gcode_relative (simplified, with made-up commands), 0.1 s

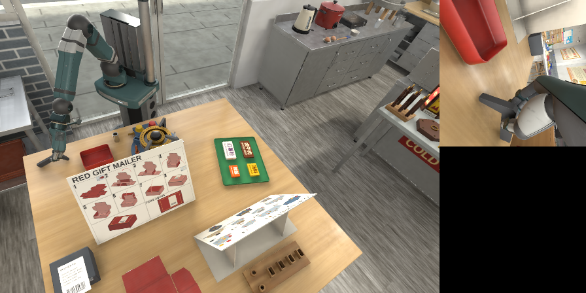R 635 137 43, 42 -34 -84, 63 77 0, 6, tips 15 35 124, 23 56 126, 6 57 125. Base. Camera 980 984 1007, -63 -17 -76, -41 90 13

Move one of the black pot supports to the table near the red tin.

G91 G1 X0.0 Y0.0 Z0.0 A0.0 B0.0 C0.0 S0.0
M100 (thumb) -1.0 -11.8 4.8
M100 (index) 1.3 6.8 3.3
M100 (middle) 0.4 5.4 3.0
